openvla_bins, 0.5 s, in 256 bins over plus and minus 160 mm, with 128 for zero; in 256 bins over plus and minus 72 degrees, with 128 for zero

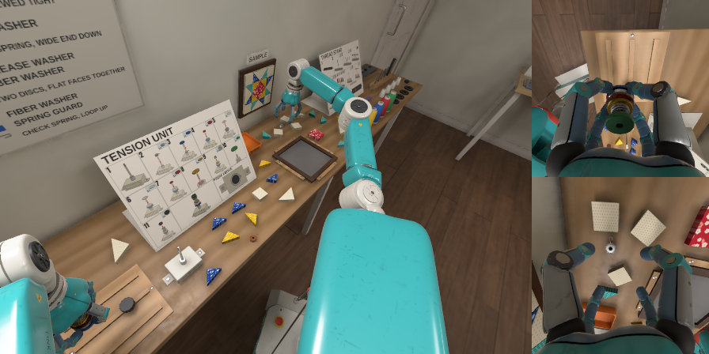R 95 -284 1096, -15 64 75, 24 76 -60, 82, tips 0 -51 123, 43 0 123, 0 44 123, -44 0 123. L -333 259 436, -10 69 72, -99 -4 -11, 32, tips 0 22 123, 23 0 122, 0 -23 122, -23 0 123. Camera 676, 10 -68 -73

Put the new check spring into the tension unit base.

119 133 134 125 127 119 87 128 141 128 115 128 128 128 113 128 141 128 128 128 128 128 128 128 128 35 128 128 128 130 128 129 128 126 130 126 128 128
